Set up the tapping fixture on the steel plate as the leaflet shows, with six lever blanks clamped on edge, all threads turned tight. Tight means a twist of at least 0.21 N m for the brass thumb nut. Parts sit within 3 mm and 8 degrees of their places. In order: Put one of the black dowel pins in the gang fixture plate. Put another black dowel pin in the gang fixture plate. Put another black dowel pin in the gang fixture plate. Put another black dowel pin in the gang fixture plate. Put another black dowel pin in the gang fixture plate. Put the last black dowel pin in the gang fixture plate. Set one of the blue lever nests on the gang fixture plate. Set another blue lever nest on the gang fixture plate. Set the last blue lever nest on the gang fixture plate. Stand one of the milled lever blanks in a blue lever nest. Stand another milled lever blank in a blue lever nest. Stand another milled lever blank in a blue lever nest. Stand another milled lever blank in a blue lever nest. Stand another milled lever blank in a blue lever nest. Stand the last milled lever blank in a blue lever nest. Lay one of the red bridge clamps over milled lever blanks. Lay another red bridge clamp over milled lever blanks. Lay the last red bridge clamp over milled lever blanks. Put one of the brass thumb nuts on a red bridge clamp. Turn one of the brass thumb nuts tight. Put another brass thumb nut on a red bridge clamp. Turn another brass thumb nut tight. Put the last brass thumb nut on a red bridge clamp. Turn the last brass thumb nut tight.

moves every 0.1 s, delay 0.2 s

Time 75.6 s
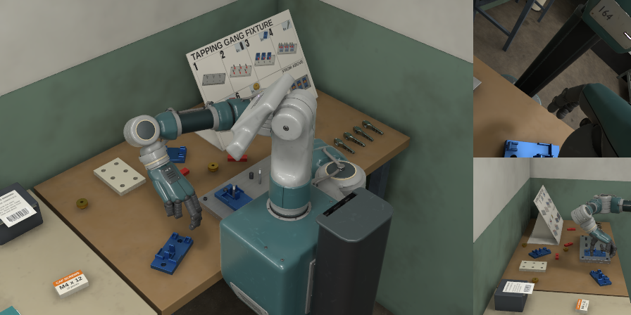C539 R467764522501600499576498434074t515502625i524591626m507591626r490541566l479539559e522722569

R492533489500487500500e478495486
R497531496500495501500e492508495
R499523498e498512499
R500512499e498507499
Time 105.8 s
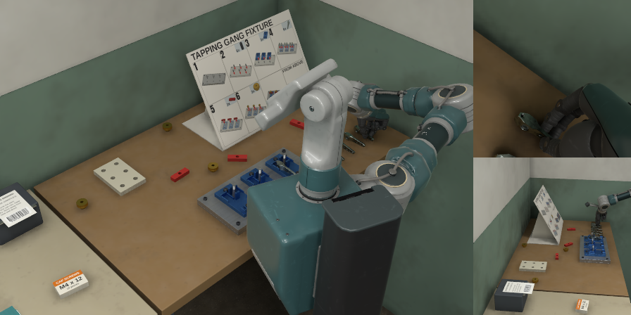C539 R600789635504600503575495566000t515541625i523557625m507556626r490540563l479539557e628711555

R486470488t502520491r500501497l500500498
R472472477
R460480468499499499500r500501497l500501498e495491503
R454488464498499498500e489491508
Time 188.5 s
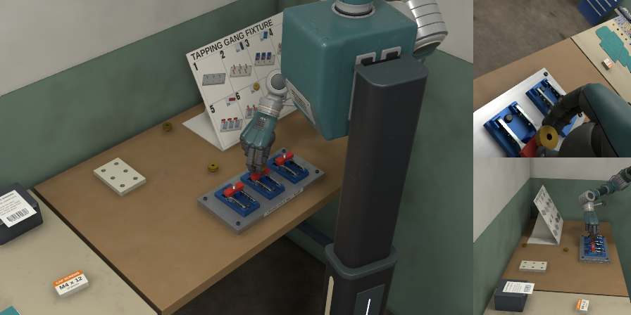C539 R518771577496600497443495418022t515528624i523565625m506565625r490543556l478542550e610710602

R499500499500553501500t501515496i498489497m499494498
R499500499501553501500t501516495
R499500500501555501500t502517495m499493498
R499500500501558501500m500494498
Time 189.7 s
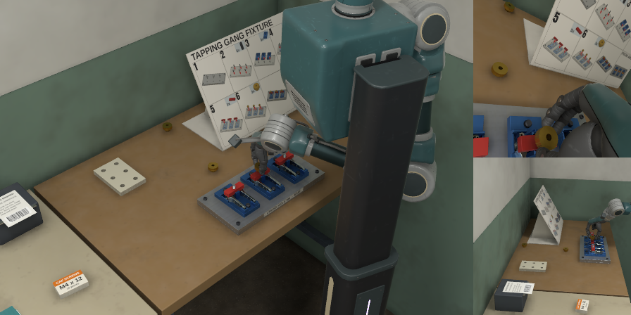C539 R517771576501600504493496600022t515528624i524565625m506565625r490543556l478542550e598734523

R500501502500536500500t501499500i500501500m500501500e469500525
R499500500501500500500t501499500i500503500m500502500
R500500498501467501500t502500500i500503500m500503500
R501499498500448501500t501499500i500503500m500503500e558505532
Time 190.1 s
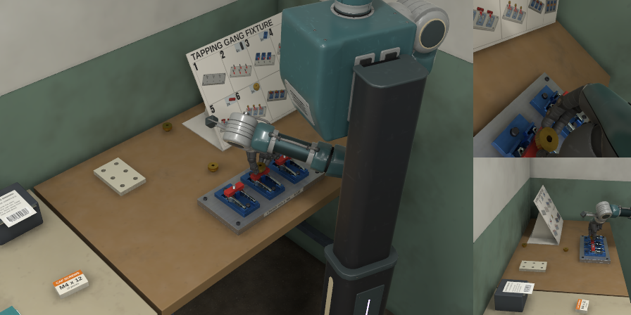C539 R517771577504600503560495580025t514525624i524564625m506565625r490543556l478542550e580735533

R502499499500441500500t500497500i500504500m500504500
R501499499500439499500m500503500e564492552
R500500499500438500500i500503500m500502500r500499502l500499501
R500500499500438500500i500502500m500502500r500496504l500498505e555476565
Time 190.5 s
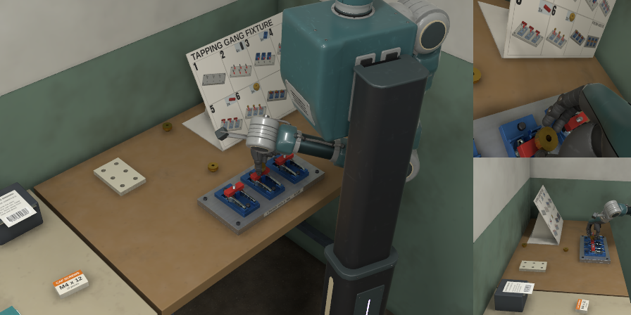C539 R517771577501600506506494600030t515523624i524568625m506569625r490543556l478542550e599736544

R500499499500438500500r500499505l500499504
R500499499499438500500r500499503l501498504
R500499500499440500500r500501504l501499504e521453576
R499498500499443500500l501499504
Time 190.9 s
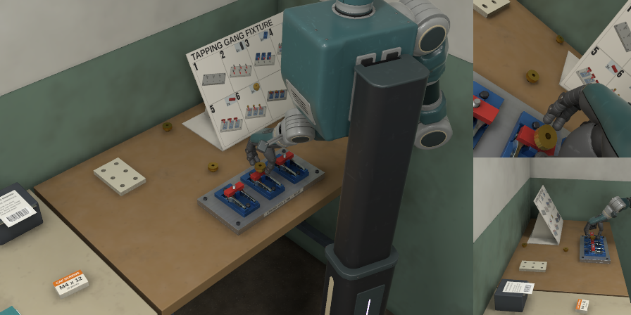C539 R518771577497600505428495569035t515521624i524571625m507571625r490541559l478540554e620728569

R499498500499446500500r500501503
R499499500499452500500r500500502
R499499501499459501500l500500501
R499499501499462500500r500499501
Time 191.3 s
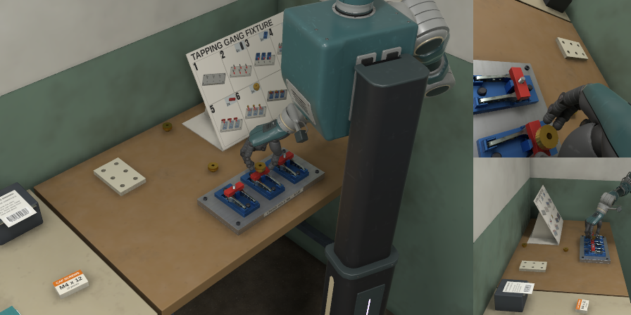C539 R518771577496600501400496496035t515521624i524571625m507572625r490542563l479539558e623710598

R498499501500462500500r500499501
R498499502500462499500e462470525
R498499501500462500500
R498499499500457500500r500500501
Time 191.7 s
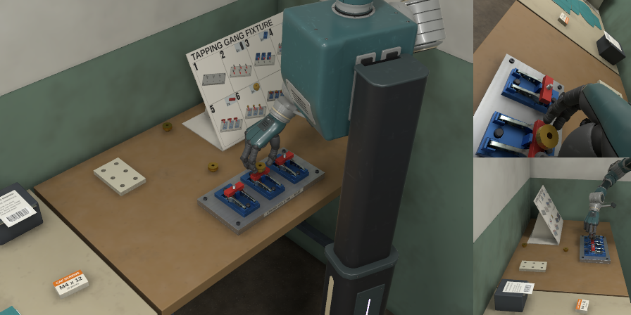C539 R518772577496600498418496443035t515521624i524571625m507572625r490541565l479539559e610691616

R498500499500448500500
R497500499500441499500e443501500
R496500498500439499500
R497500498501439499500e435496492
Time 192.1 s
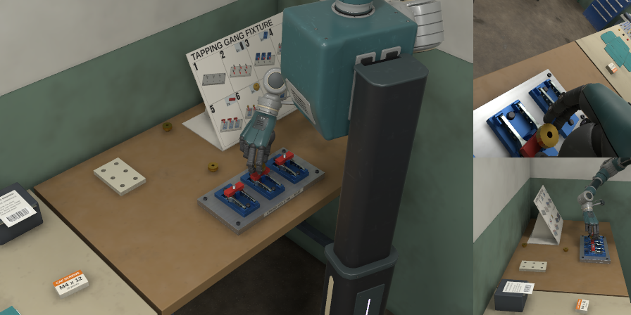C539 R518771578498600496465495406035t515521624i524572625m507572625r490540566l479539559e596689619

R498500498501439499500
R499500498501439499500e440491485
R499500498501438500500e448495482
R499500498501438500500e465511478
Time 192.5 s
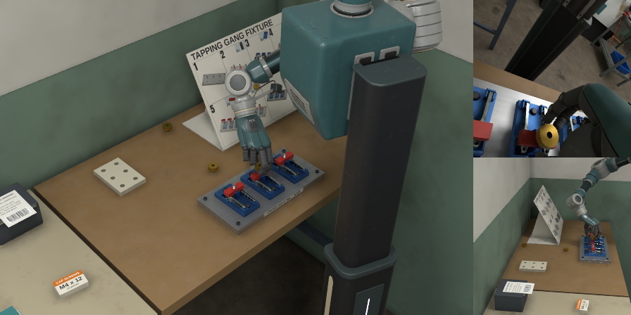C539 R517771578502600495548495412035t515521624i524572625m507572625r490540566l479539559e571688617

R500501498502438500500e483528475
R500501498502443500500t500505500i500495500m500496500e494533477
R500500498502449500500e500528481
R500501499502464500500i500495500m500496500e502519488
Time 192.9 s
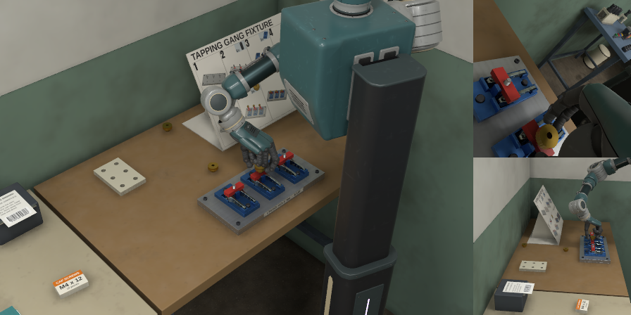C539 R517771577505600498598495479035t515521624i524572625m507572625r490540566l479539559e557691609

R499500499502482500500t500504500i500496500m500496500
Rt500504500i499500500m500496500
Rt500503499i499498499m500499500
Rt501511497i499493498m500496498r500500497l500501498
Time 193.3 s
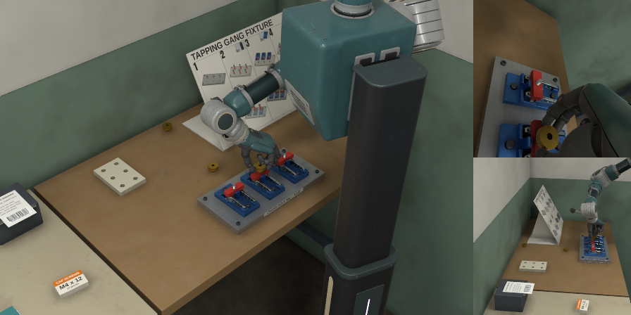C539 R517771577506600501595494530026t515526624i524567626m506567625r490540566l479539559e557699604

R499500499500511501500t502518494i499489497m499492496l501500497e507509496
R499500500500528501500t502519494i499488497m499491496r500500497l501500497
R499500501500544500500i498488497m499489497r500500497l501501498e510501505
R499500501500554500500i498488497m500489497l501500498e507483518
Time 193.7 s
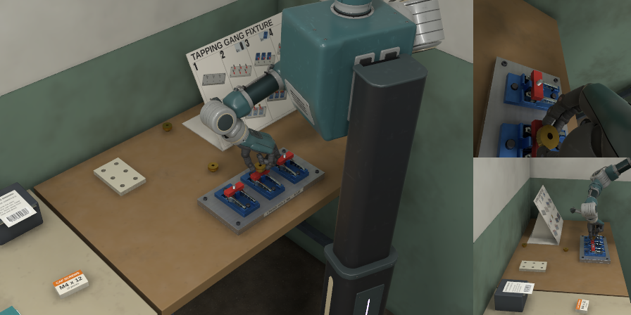C539 R517771577505600501596494526023t515529624i524567625m506567625r490540564l479539558e557700603

R499499501500559500500m500490497r500500497l500500498e517485520
R500499501500561501500r500500497l500500498
R500499500500561501500
R500499501500560501500m500489496r500501497l500501498
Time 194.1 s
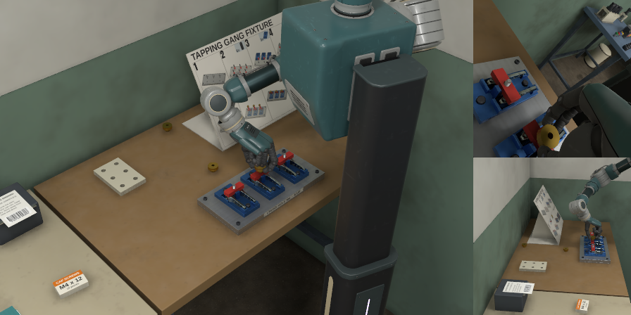C539 R517771577505600498590494458022t514530623i524567625m506567625r491540561l479539555e562698607

R500499501500560501500
R500499501500560501500
R501499500500561501500t503517495r499501498l500501499
R501499500500561502500
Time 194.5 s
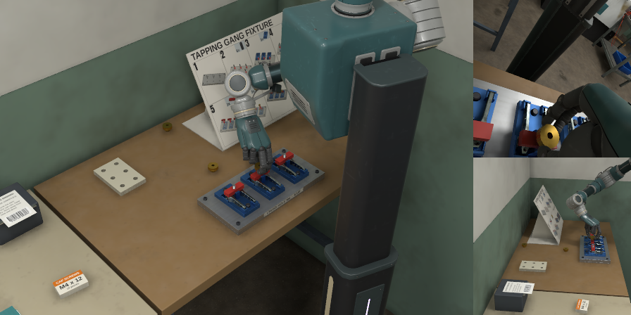C539 R517771578502600496529495404022t514530623i524567626m506567625r491541558l479540553e583704609

R501498500500560502500
R501498500500558501500t502516495m500490496r500501499l500501499
R500498499500556501500t502515496m500491496
R500498499501554501500i498489497
